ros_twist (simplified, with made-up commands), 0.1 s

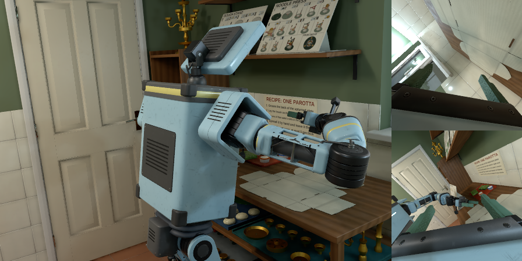R 395 -163 366, 27 96 -3, 90 -26 -36, 110. L 483 89 167, 62 -71 -34, 49 68 -55, 110. Base. Camera -680 -1137 650, 50 84 -21, 85 -53 -7

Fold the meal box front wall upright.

right_twist: {linear: {x: 0.000, y: 0.000, z: 0.000}, angular: {x: 0.00, y: 0.00, z: 0.00}}
right_gripper: {position: 0.110}
left_twist: {linear: {x: 0.122, y: 0.019, z: -0.066}, angular: {x: -0.21, y: 0.73, z: 0.60}}
left_gripper: {position: 0.110}
cmd_vel: {linear: {x: 0.000, y: 0.000}, angular: {z: 0.00}}
